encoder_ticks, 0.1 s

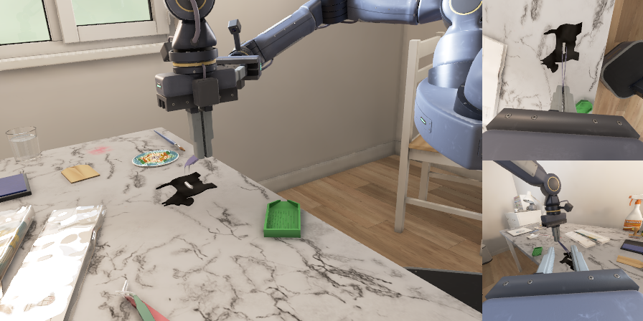R joints 16 79 46 70 33 46 62, 579 127 164, 0 100 -5, 100 0 0, 32. L joints -6 47 -39 75 10 57 105, 546 373 94, 0 1 -100, -75 -66 0, 2. Torso joints 462. Camera 329 942 300, 25 -90 -35, -97 -24 -6
2230,2950,2566,2840,2420,2566,2748,32,1979,2586,1603,2905,2167,2697,3247,2,462

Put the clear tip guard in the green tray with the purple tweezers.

2229,2950,2566,2839,2420,2566,2748,32,1985,2589,1605,2906,2169,2691,3242,5,462
